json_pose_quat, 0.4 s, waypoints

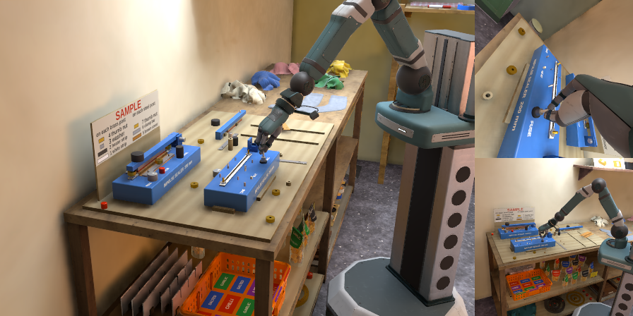R 626 56 115, 16 -27 -95, 88 47 2, 0, tips 15 38 124, 16 55 125, 6 45 65. Base. Camera 1187 1494 701, -29 -88 -37, -95 31 1
{"arm": {"position": [0.626, 0.056, 0.115], "rotation": [0.140, 0.509, 0.846, -0.074], "gripper": 0.000, "thumb": [0.015, 0.038, 0.124], "index": [0.016, 0.055, 0.125], "middle": [0.006, 0.045, 0.065]}, "base": [0.000, 0.000, 0.000]}

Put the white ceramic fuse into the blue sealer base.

{"arm": {"position": [0.625, 0.057, 0.108], "rotation": [0.139, 0.510, 0.846, -0.075], "thumb": [0.016, 0.043, 0.123], "index": [0.017, 0.050, 0.123]}}
